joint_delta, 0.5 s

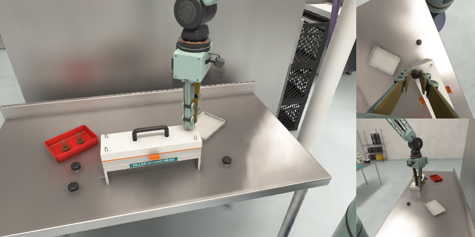R joints 46 23 118 0 39 167, 468 -446 1012, 0 0 -100, 54 84 0, 30. Torso joints 80. Base. Camera 674 234 1505, -19 -80 -57, -97 23 1

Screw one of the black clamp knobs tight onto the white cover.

R500500500500500340515 B500500500
